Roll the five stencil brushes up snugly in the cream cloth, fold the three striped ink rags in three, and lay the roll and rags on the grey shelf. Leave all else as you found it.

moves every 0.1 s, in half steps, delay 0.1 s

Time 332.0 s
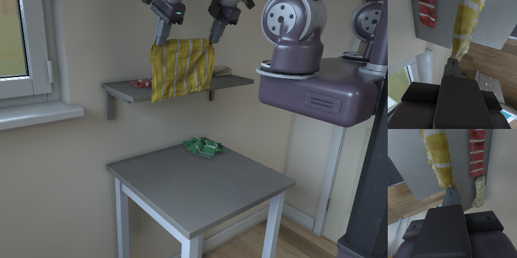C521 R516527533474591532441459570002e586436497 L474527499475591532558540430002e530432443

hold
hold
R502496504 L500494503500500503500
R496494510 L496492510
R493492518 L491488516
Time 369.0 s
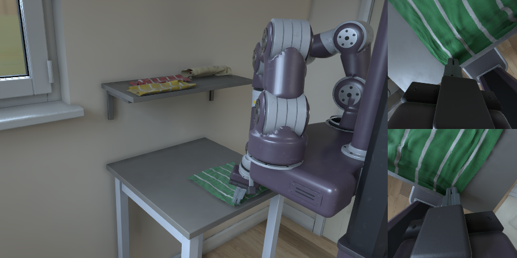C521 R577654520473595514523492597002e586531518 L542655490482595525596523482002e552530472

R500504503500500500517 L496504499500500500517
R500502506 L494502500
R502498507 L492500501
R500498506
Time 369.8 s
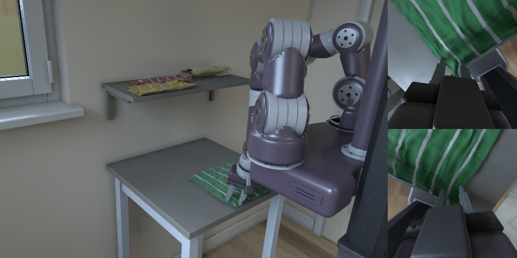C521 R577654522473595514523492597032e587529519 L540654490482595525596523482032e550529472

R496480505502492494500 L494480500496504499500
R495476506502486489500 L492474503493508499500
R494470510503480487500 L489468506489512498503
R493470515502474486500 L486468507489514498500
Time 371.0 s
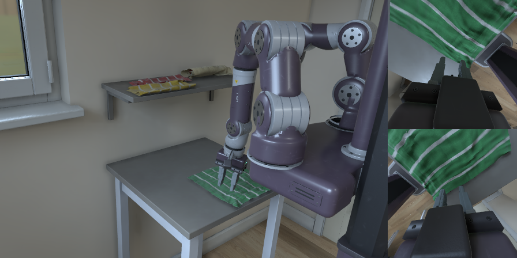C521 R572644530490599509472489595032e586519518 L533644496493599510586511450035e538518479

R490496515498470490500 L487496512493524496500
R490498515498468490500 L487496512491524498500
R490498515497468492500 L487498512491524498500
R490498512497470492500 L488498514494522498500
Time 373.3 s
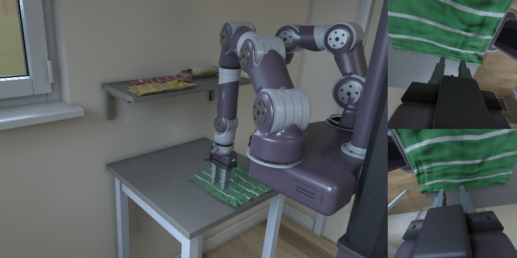C521 R570648534499600501435499576035e580523525 L529648500499600501566501424035e532522490

R508528491e481524518 L507530492
R507526492e476524522 L507530495
R505522497 L504524495
R503516497 L503516497
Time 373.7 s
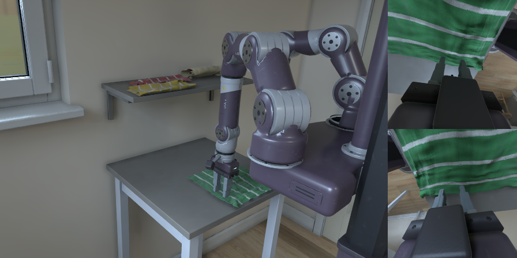C521 R571654533499600500435499576035e577528528 L530655499499600501566501424035e533528489

L503506497
hold
R501498498
hold
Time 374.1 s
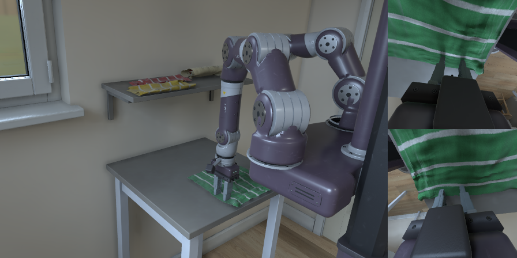C521 R572655533499600501434499576035e576529528 L531656498499600501566501424035e533529489

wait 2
R500500497
R500502497 L501502498
R501504498 L501504498
R501504498 L501504498
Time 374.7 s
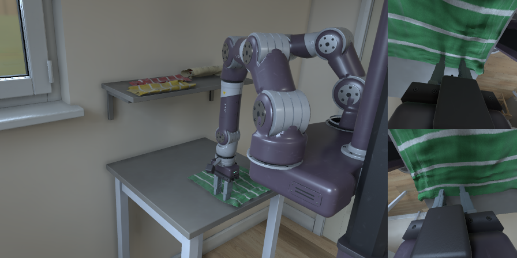C521 R571656532499600501435499576035e576529528 L531657498499600501566501424035e534530489

R501504498 L500504497
L500504497
R501504498 L500504497
hold
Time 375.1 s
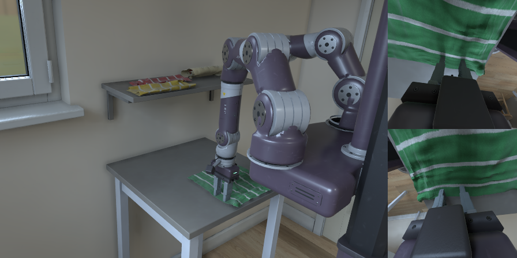C521 R572657533499600501435499576035e576530528 L531657499499600501566501424035e533530489

R501504498500500500495 L500504497500500500495
hold
hold
hold
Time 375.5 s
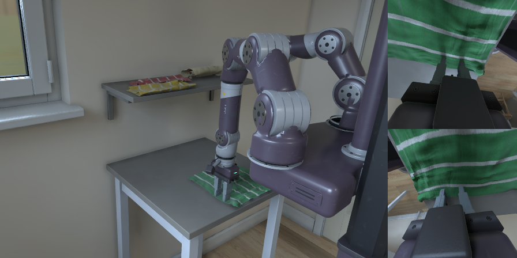C521 R572657533500600501435499576031e576530528 L531657498499600501566501424031e533530489

R500502500502500501494 L500504500500500500495
hold
L500502500
R500504500
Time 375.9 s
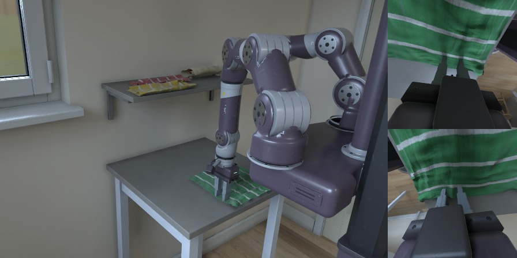C521 R572657532499600501435499576025e576530528 L531657498500600501566501425026e533530489

R498504499500498500495 L500502500502500501493
hold
R500502500 L501504498
L500504497500500500500
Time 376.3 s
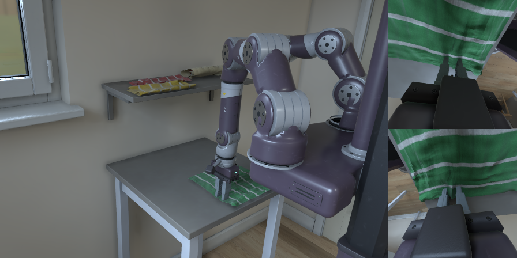C521 R572657532500600501434499575020e576530528 L531657498499600501566501425020e533530489

R500504500500500500494 L498504499500500500495
L500502500
L500502500
R501502498
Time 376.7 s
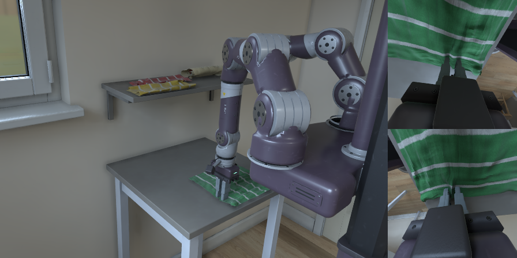C521 R572657533500600501434499575015e576530528 L531657498499600501566501425015e533530489

R501504498502500501495 L500504500500500500495
hold
hold
R501502498
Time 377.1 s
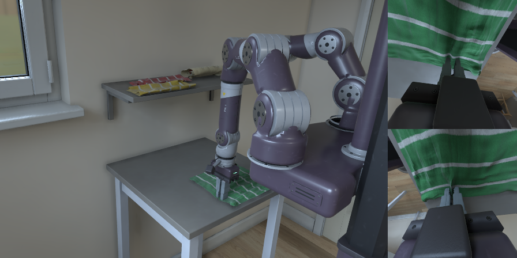C521 R572657533499600501434499575010e576530528 L531657498499600501566501425011e533530489

R501502498500500500497 L500502500500500500496
R501504498
R500504500500500500503 L501504498
hold
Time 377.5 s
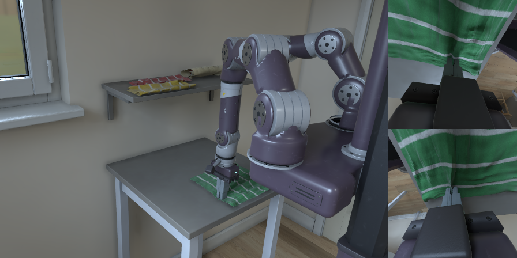C521 R572657533499600501434499575004e576530528 L531657498499600501566501425005e533530489

R501502498500500500495 L501502498500500500495
hold
R501504498 L500504500
hold
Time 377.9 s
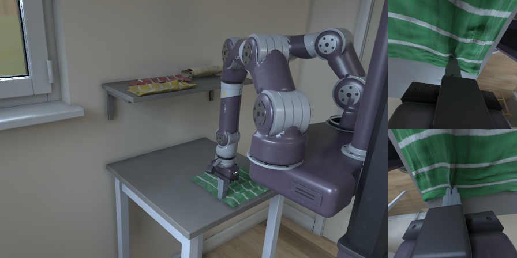C521 R572657533499600501434499575003e576530528 L531657498499600501566501425000e533530490

hold
hold
L500502500
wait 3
L501498498
hold
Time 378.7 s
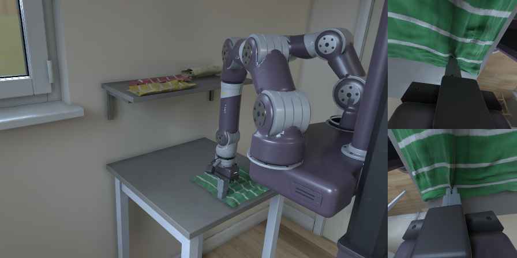C521 R572657533499600501434499575003e576530528 L531657498499600501566501425000e533530490

L500500500
hold
L501500498500500500510
L501502498
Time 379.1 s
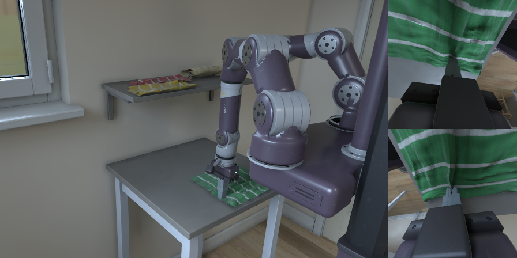C521 R572657533499600501434499575003e576530528 L531657498499600501566501425010e533530490

hold
hold
L500502497500500500510
hold
L501500498
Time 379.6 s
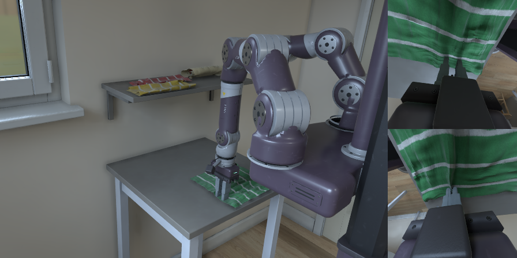C521 R572657533499600501434499575003e576530528 L531657498499600501566501425019e533530490

hold
L500500500500500500511
L500498500
L501496498500500500510
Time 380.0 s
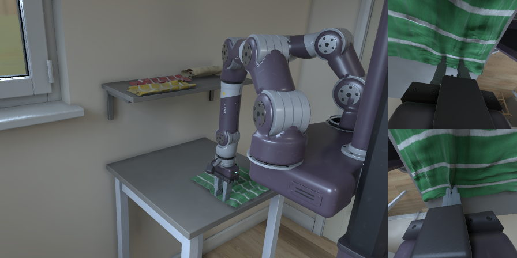C521 R572657533499600501434499575003e576530528 L531657499499600500566501425030e533530490

L501494498
L503494500502500501504
L502494501
hold
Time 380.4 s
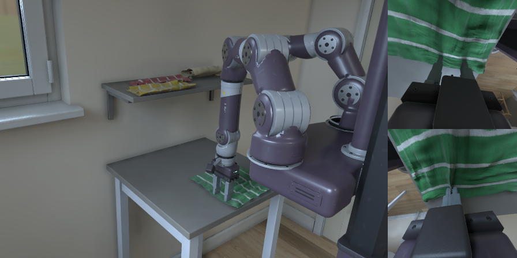C521 R572657533499600501434499575003e576530528 L531656499499600501566502425044e534529490

hold
L501498498
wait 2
L501500498
L501502498
L501504498
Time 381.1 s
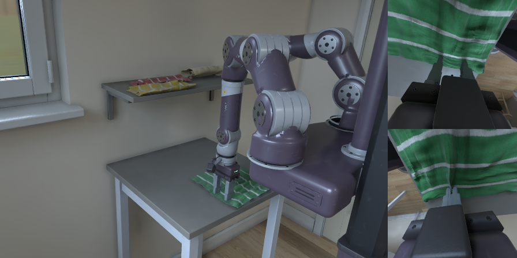C521 R572657533499600501434499575003e576530528 L531656499499600501566502425044e534529490

L500504500
L500504500
L500504500
L501504498
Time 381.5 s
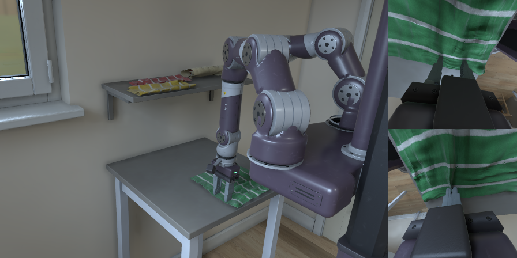C521 R572657533499600501434499575003e576530528 L531657499499600501566502425044e534530490

L501504498
hold
hold
L501504498500500500495
hold
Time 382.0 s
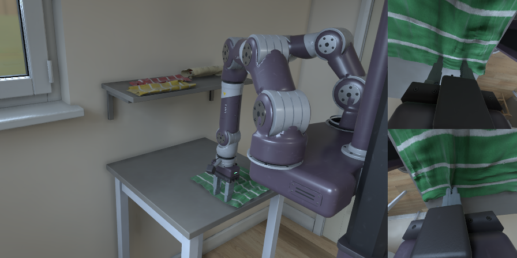C521 R572657533499600501434499575003e576530528 L531657499499600501566501424040e534530490

hold
hold
L500502500500500500495
hold
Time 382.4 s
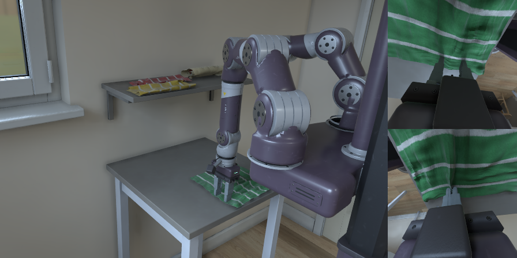C521 R572657533499600501434499575003e576530528 L531657499499600500566501424035e534530490

hold
L499504502
L499504502503500500496
hold
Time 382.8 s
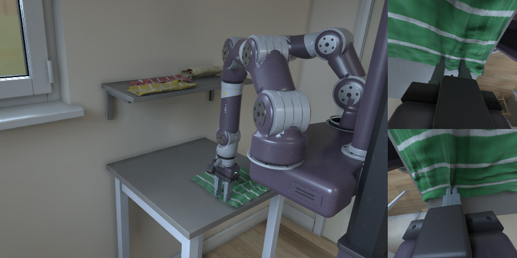C521 R572657533499600501434499575003e576530528 L531657499499600501566501424031e534530490

hold
L500502500
L500502500500500500495
hold
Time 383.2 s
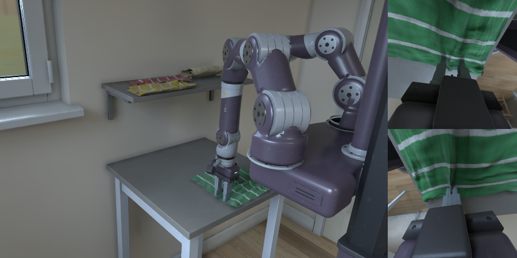C521 R572657533499600501434499575003e576530528 L531657499499600501566501424026e534530489

L501504498
hold
L501502498500500500495
hold
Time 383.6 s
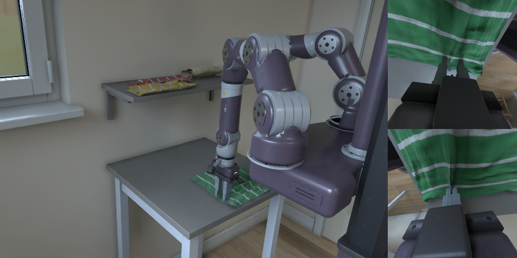C521 R572657533499600501434499575003e576530528 L531657499499600501565501424021e534530489

L500504500
hold
L500502500500500500496
hold
L500504500
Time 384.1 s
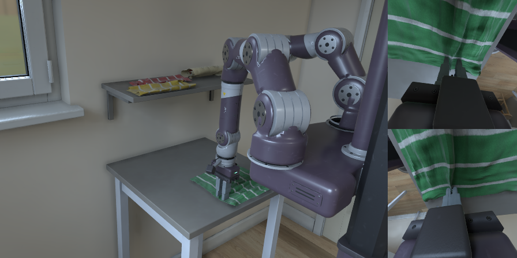C521 R572657533499600501434499575003e576530528 L531657499499600501565501424018e534530489

hold
L500504500502500501495
hold
L500502500
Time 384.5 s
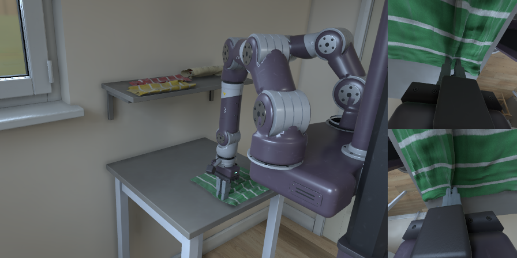C521 R572657533499600501434499575003e576530528 L531657499499600501565501424013e534530489

hold
L500504500500500500496
hold
hold
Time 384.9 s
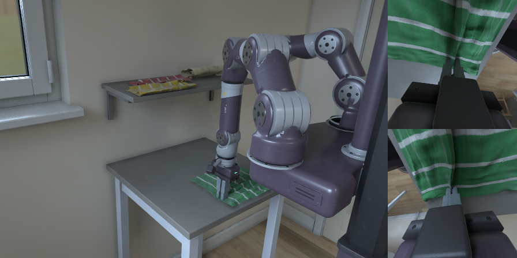C521 R572657533499600501434499575003e576530528 L531657499499600501565501424010e534530490

hold
L500502500500500500497
hold
hold
L501504498
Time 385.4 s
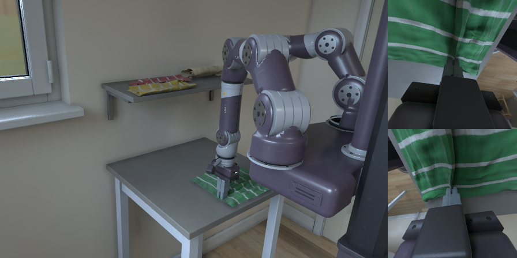C521 R572657533499600501434499575003e576530528 L531657499499600501565501424005e534530490

hold
hold
L501502498
hold
hold
L501504498
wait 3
L501502498
hold
L501504498
hold
hold
L501502498500500500495
hold
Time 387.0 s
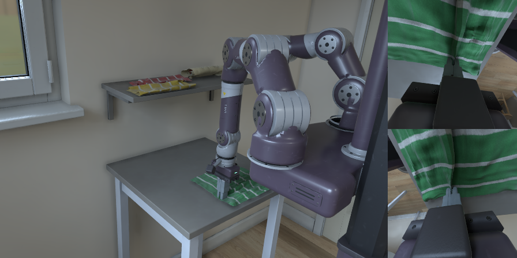C521 R572657533499600501434499575003e576530528 L531657499499600501565501424004e534530490

L500504500
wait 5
L501502498
hold
hold
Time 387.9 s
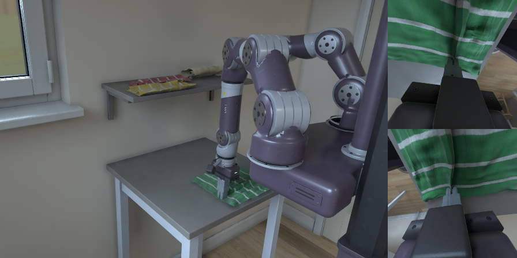C521 R572657533499600501434499575003e576530528 L531657499499600501565501424003e534530490

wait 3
R500494500502502501500 L499492502
R497482503502504501500 L496480502503502500500
R496464507503504503500 L493462505504504501500
R495448509506504505500 L493448505506502505500
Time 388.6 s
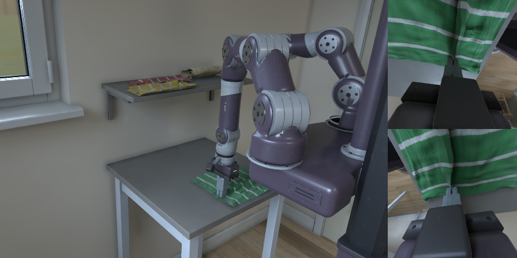C521 R571653534498600502436497576003e577526528 L530653500499600502564503424002e533527488

R495438512511502509500 L492438509511502509500
R493434515514500512500 L491434513514500512500
R491430519518500513500 L490432518517500514500
R492430522519500514500 L489432519518500516500
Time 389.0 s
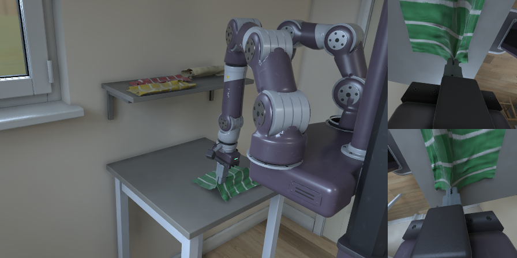C521 R570639537490599511437485576003e582514523 L528640503491599512563515424002e536514485

R492434525518500516500 L490434523518500516500
R492434528518500516500 L493434526518500516500
R494436532519500514500 L494436529518500516500
R495436536521500516500 L495436533520500517500
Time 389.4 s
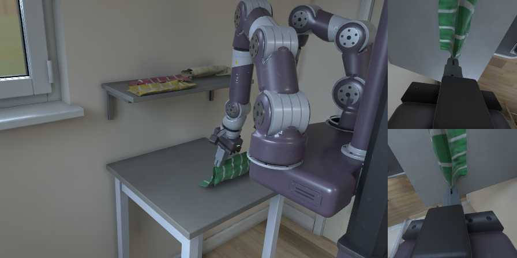C521 R568626543480595524439468573003e590503518 L526626508480595524561531427002e540503480

R497434540520500517500 L496436539520500517500
R497436540520500517500 L497436540521500516500
R498436538519502514500 L498436538521500516500
R498436538519502514500 L498436538518500516500
